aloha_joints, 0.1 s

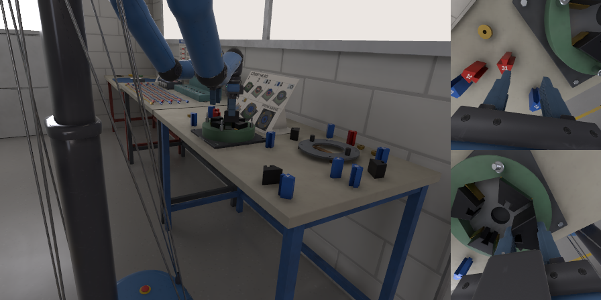R joints -41 38 64 0 -102 71, 512 158 132, 0 0 -100, -50 -87 0, 37. L joints 20 32 74 0 -106 104, 588 399 129, 0 0 -100, -83 -55 0, 48. Torso joints 805. Base. Camera -223 -827 402, 55 76 -34, 82 -57 4
[0.349, 0.561, 1.287, 0.002, -1.850, 1.807, 0.51, -0.714, 0.662, 1.120, 0.001, -1.781, 1.238, 0.40, 0.805, 0.000, 0.000, 0.000]

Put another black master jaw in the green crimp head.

[0.348, 0.559, 1.291, 0.002, -1.851, 1.808, 0.51, -0.713, 0.655, 1.114, 0.000, -1.770, 1.237, 0.28, 0.805, 0.000, 0.000, 0.000]
